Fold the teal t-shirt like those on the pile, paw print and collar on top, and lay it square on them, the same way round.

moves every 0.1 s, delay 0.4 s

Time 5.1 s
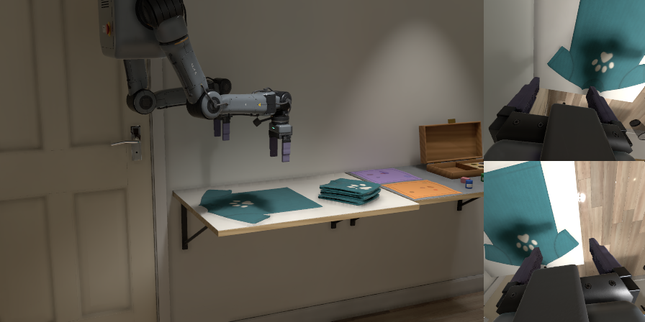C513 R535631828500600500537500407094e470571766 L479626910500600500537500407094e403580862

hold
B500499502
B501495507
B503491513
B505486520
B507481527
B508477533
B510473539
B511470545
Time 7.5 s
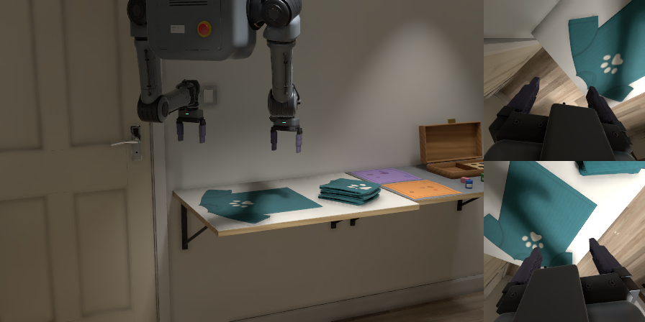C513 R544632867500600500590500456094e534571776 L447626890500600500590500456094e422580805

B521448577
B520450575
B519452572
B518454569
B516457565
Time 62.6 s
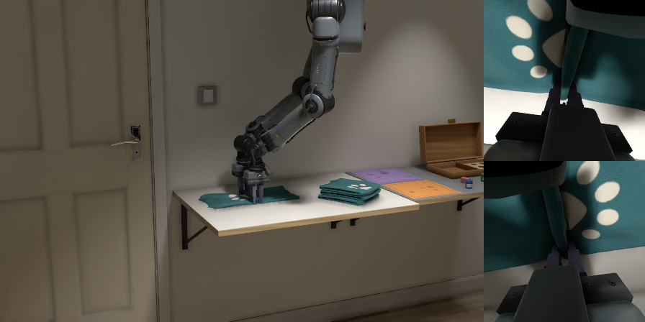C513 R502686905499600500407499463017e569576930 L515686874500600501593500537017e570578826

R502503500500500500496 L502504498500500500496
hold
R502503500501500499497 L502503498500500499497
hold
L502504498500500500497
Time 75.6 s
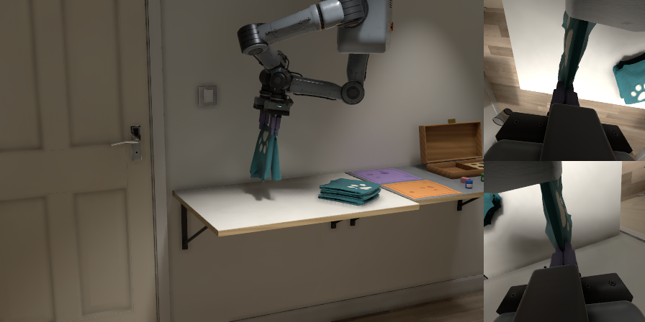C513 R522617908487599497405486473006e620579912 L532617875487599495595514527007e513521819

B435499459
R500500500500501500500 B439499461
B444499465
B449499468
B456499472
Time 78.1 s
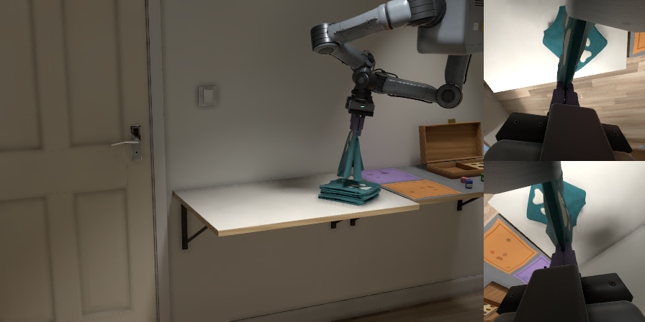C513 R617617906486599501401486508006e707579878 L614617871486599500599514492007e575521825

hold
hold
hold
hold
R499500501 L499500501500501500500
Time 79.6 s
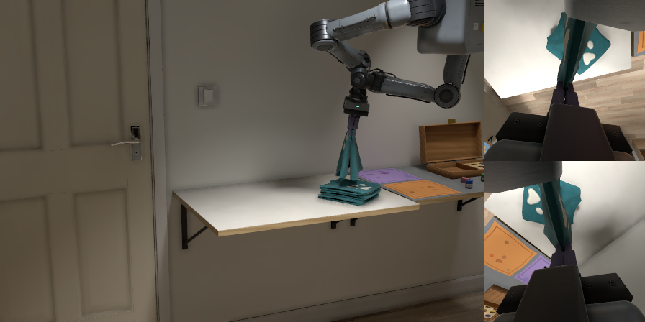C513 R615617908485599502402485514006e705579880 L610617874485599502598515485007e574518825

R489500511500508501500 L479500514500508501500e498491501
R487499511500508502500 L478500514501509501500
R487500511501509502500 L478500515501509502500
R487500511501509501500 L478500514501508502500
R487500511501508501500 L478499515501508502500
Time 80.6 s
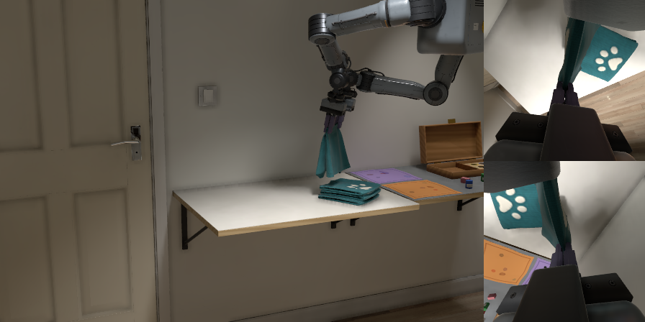C513 R603617919482598509411480542006e698577893 L588617888482598509589520458007e572512825

R488510509500505501500 L483509513501505501500e505500509
R488510509501504501500 L484510512501504502500e505506506
R490511508501503501500 L487512509501503502500e505508505
R491511507501502501500 L489511508501502501500
R491511507501502502500 L490511507501502501500
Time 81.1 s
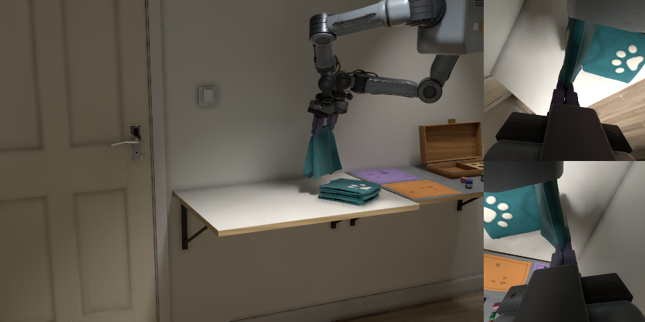C513 R595620926480597513419476554006e693575900 L575620897481597513581523446007e574512827

R493510505 L492511506
R495510504 L495510504
R496508503501500501500 L496508503501500501500
R498507501 L498507501
R500506500 L500506500
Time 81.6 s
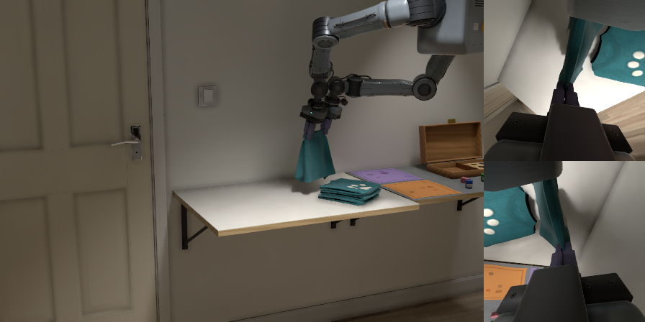C513 R589626930479596516423474558006e689572904 L568626902479597516577526442007e577516831

R500503500 L500503500
hold
hold
L500500500
hold
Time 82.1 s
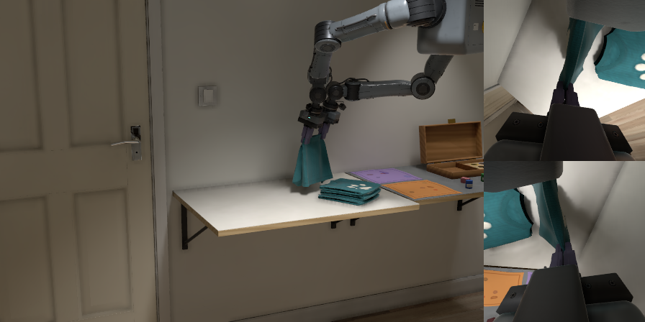C513 R587630931478596517423472558006e688571906 L566630903479596516577527442007e579519832

hold
hold
hold
hold
hold
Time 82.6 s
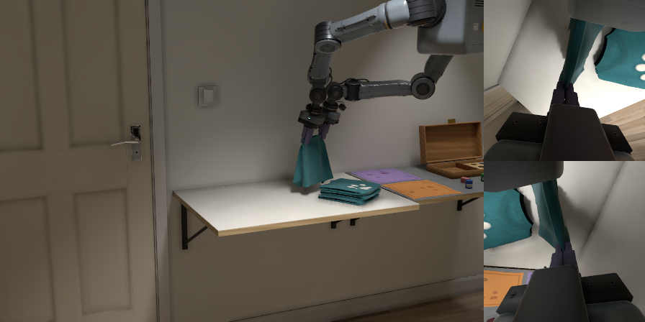C513 R587631931478596517423472558006e688571906 L566631903478596517577527442007e579519832

hold
R501501499 L501500499500500501500
R503501498 L502501498
R506502496500500501500 L505502496500500501500
R508502495 L508502494501500501500
R510503492501500501500 L511503492501500502500
R512504490502500502500 L512504491501500502500
R515505489502500502500 L514505489502500502500
R515505489501501502500 L515505488502500502500
R515505489501501503500 L515505488501500502500e498501495
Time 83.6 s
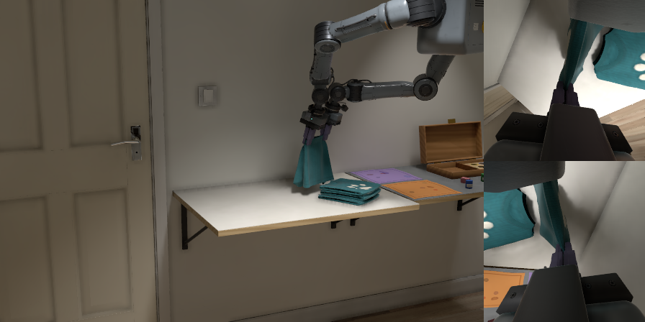C513 R590632930477596517423472557006e691573905 L569632902477596517577529443007e578520831

R515506489502500503500 L515505489502500503500e499501497
R516507489502500502500 L516506489502501503500
R515506488502500502500 L515507488502501502500
R515506489502500503500 L514507489502500503500
R515507490502500503500 L515507489502500503500
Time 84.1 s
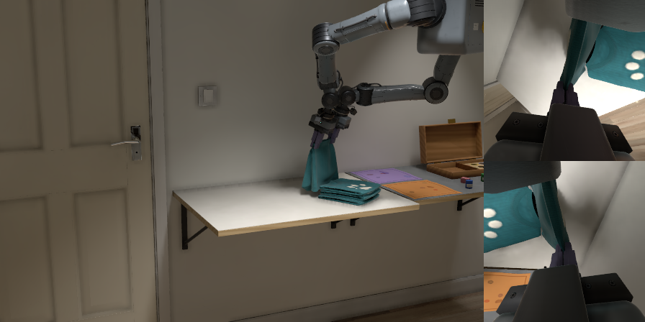C513 R596634924474595519424467557006e702576905 L576634896474594519576533444007e576521827

R515508490502500503500 L515507489502500503500
R513508490502500503500 L513508489502500503500
R514509490502501503500 L514510490502500503500
R514510490502501504500 L513510490502500503500
R513511490503500504500 L513511490503500504500
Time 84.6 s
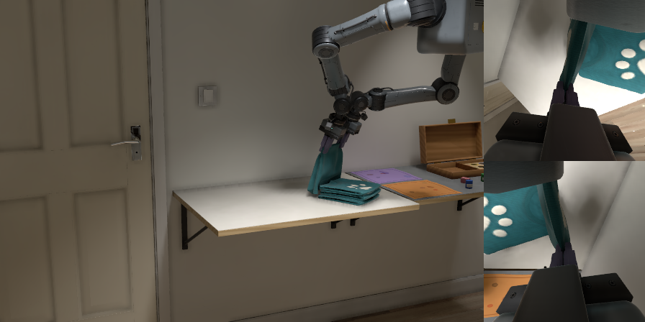C513 R605637918469592523426462555006e713577909 L584637890469592523574539445007e576524824

R512512491503500503500e508498507 L513511491503500504500e504516493
R512512492502500503500 L512512491502501503500e504516492
R511511491502500503500 L510511491502501503500e505511498
R509509494503500503500 L508509494502500503500
R506508496502500503500 L507507496502500503500
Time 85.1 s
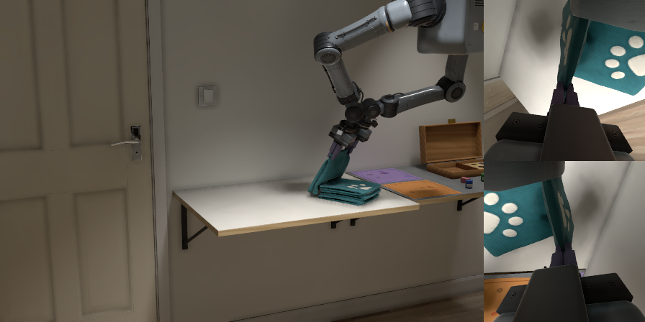C513 R613643911463589528429454553006e720575915 L592643884462589528571547447007e577530823

R504505497 L505506496
R503503498 L502503498501500501500
L500501500
hold
hold
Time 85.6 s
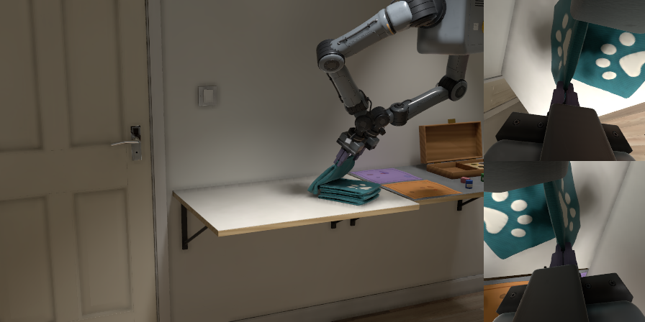C513 R619649908458585531432448551006e723574917 L598649880458585531568552449007e580536821

hold
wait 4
R501501499501500501500 L500501499
R502502498502500502500 L501502497e500503495
R504503497502500502500 L504504496501500501500e501507493
R506505496502501502500 L507506495502500502500e502508495
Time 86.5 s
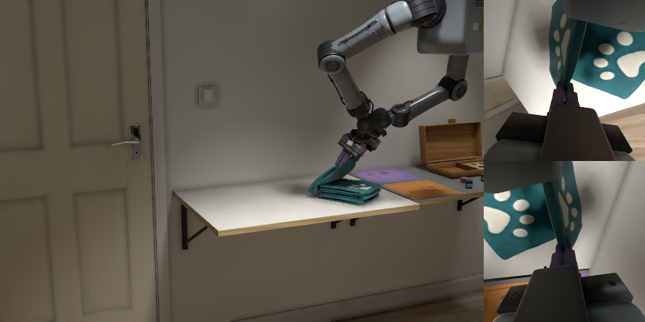C513 R620650907458585531432448551006e723574917 L599650879457585532568553449007e581537821

R509508494502501502500 L509507494502500503500
R510509492502500503500 L510508492502500503500
R511509492502500503500 L511509492503500503500
R511510492502500503500 L510510492503500503500
R510510492503500503500 L510510492502500503500
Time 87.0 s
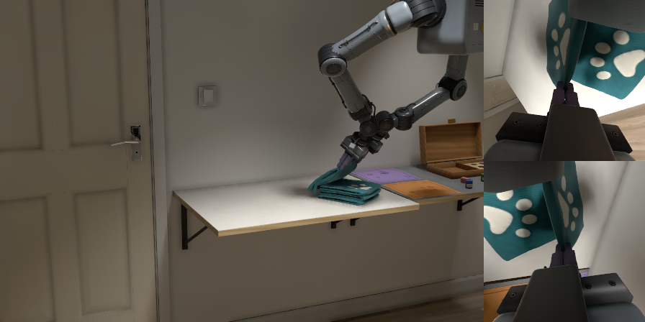C513 R622652905455583534434444550006e723574917 L601652877456583533567555450007e581539819

R510510492503500503500 L511510492502500503500
R510510492502500503500 L511510492502501503500
R511510492502500503500 L510510492502501503500
R511510492502500503500 L510510492502500503500
R511510492502500503500 L510510492502500503500
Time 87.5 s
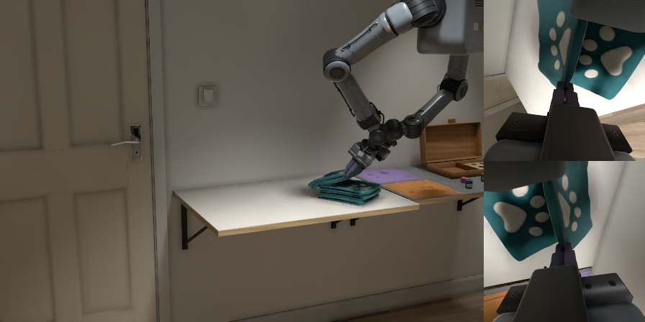C513 R627657901451579537437438547006e724575916 L607657873451579537564561453007e585544821

R510510493502500503500 L511510492502500503500
R510510493502500503500 L510510492502500503500
R510510492502500503500 L510510492502500503500
R510510492502501502500 L511509493502500502500e510514490
R509508493 L509508494501500502500e506516481
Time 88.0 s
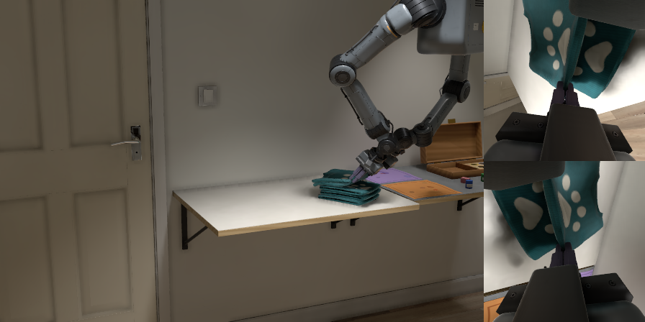C513 R633662897447575540440434545006e725576911 L612662869448575540560566455007e592549824

R506506494501500501500 L505506493e505514483
R505504498 L504504497501500501500e504509490
R503503498500500501500 L503502498e504506494
hold
L500501499
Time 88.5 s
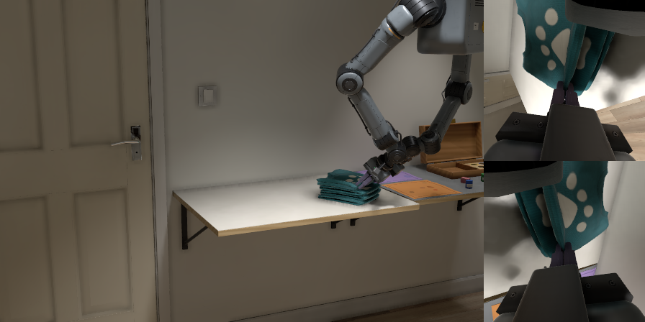C513 R639668892444571543443430543006e725578906 L618668865444571542557570457007e598556821

hold
hold
R501500500
hold
hold
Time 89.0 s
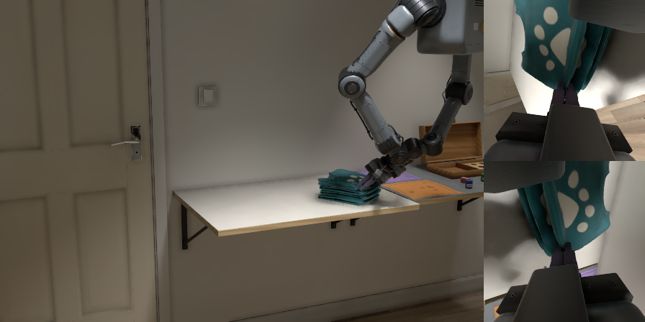C513 R639669892443570543444429542006e726578904 L619669864443571542557571458007e599559817

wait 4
R500499500500500500510 L500499500500500500507
R500498500500499499518 L501498500500500500517
R501498500 L500498500
R501497500500500500524 L500497500500500500523
R500496500 L500496500
R500497500 L501497499
R502498499 L502498499
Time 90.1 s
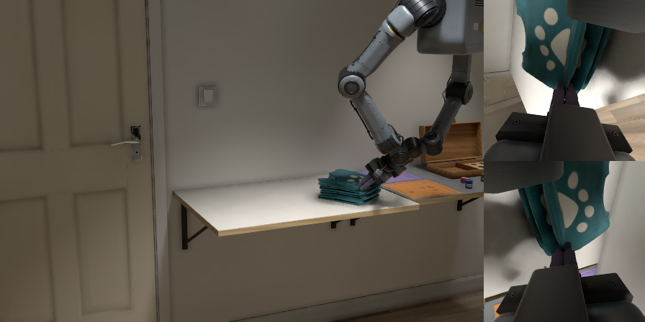C513 R639668892443571542443429542006e726578905 L619668864444571542557571458007e599559818

R504498497 L504499497e501503495
R506499494 L507499496e503507490
R508499493 L509499493e505509489
R510498492 L510499492e507510488
R512498492500500500503 L511498491500500500503e508510488
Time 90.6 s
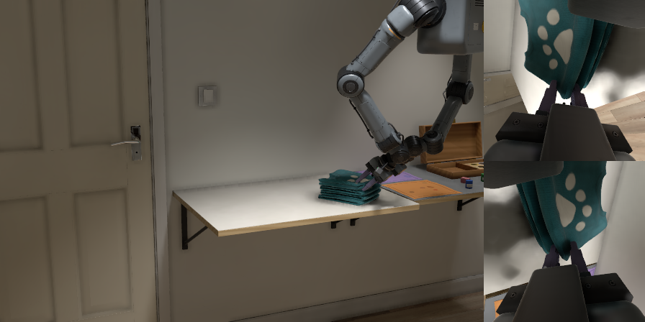C513 R640667891443571542443429542030e727577906 L619667864443571542557571458030e598558818

R513496491499500498500 L511496490499500499500e503505491
R512494492498500497506 L511494490498500497506
R512493494497500496500 L510492491498500496500
R513492494497500495505 L509491491497500496511
R511489494496500495500e506497510 L509490491496500495500
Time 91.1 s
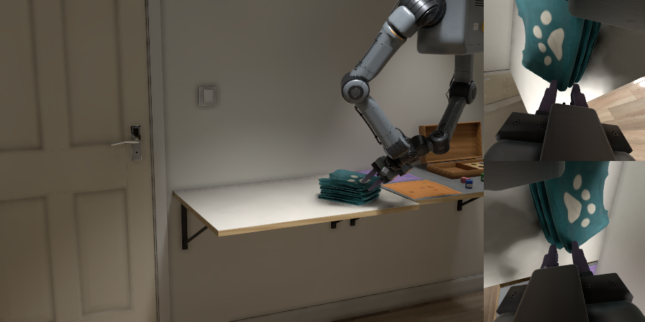C513 R646666887444571542443430542030e729578904 L625666859444572542557570457030e601563811

R510487495496500495507 L508488490496500494517
R509485496496500495500 L507486492496500494500
R510484496496500494507 L506484492496500494508
R509483497495500494500 L506482492495500494500
R508482497495500494507 L505482493495500494507
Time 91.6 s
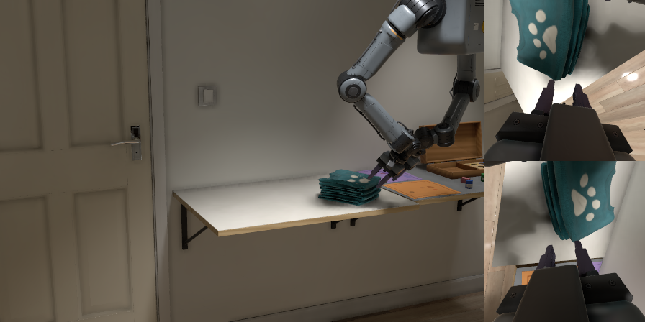C513 R652661884450578538437437546041e734576908 L630661854449578538562563454038e597562807

R508482498496500494500 L504482494496500494500
R507483498496500494507 L503482494496500495507
R505483500496501494500 L503483495496500495500
R505483500496501494507 L503483495496500494506
R504484499496500495500 L502484495496500494500
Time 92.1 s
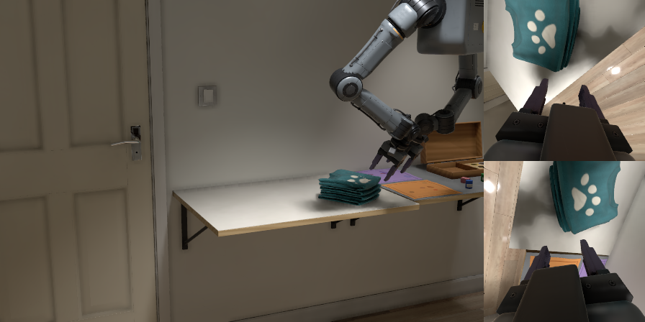C513 R658651882460587530430450551062e739573914 L634651849460587530570550448062e590559796

R505484499497500495506 L502484496497500495506
R505485500497500495500 L502485497497500496500
R502486500497500496505 L501485497497500496505
R503487500497500496500 L502486498497500496500
R502487500497500496504 L500488498497500496505
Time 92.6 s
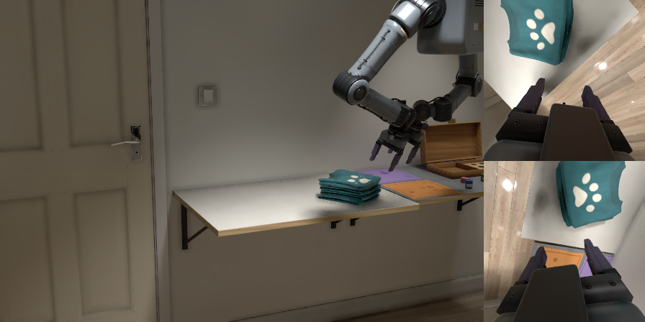C513 R661641881470592523426462555081e740571917 L635641847470593523574538445081e591560776

R502489501498500497500 L499489499498500497500
R502491501498500497500 L499490498498500498500
R501492500498500497500 L498492500499500498500
R501493500499500498503e496496509 L500494499499500498503
R500495501e499497507 L499495499
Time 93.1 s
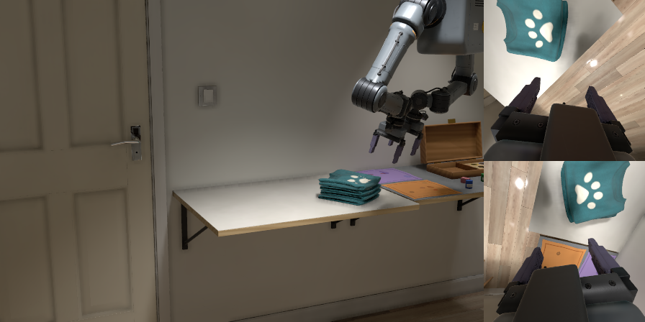C513 R662634881477596517423471557091e736570922 L636634845478596517577528442091e603564759

R501498501499500499500e500498501
R500499499e500501500
R500500499500500500500
hold
L500499500
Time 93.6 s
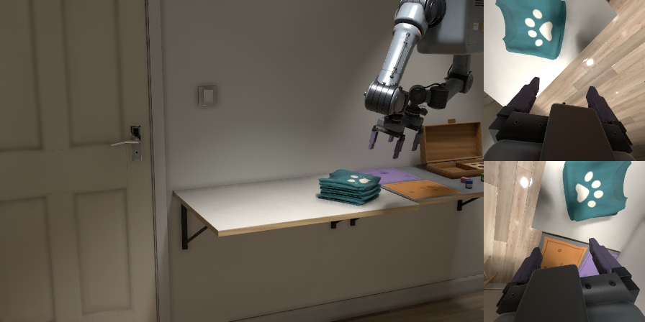C513 R663630881480597515422475558094e733568926 L635630844481597515578525442094e612566753

R500500500
hold
hold
hold
hold
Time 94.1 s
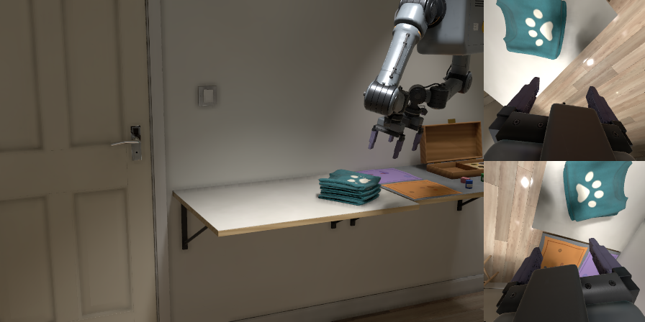C513 R663630881481597515422476558094e732568927 L635630844480597515578525442094e612566753

hold
hold
hold
hold
hold
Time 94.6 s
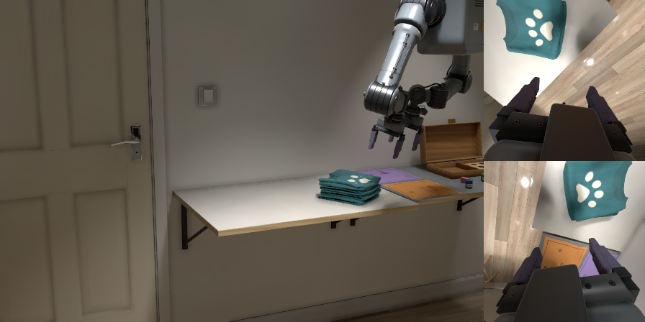C513 R663630881481597515422476558094e733568927 L635630844480597515578525442094e612566753

hold
hold
hold
hold
hold
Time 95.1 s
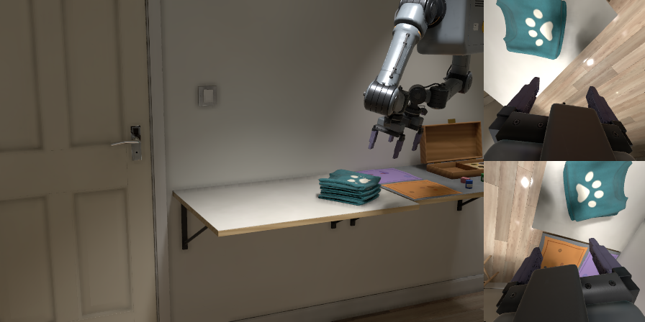C513 R663630881481597515422476558094e733568927 L635630844480597515578525442094e612566753

done
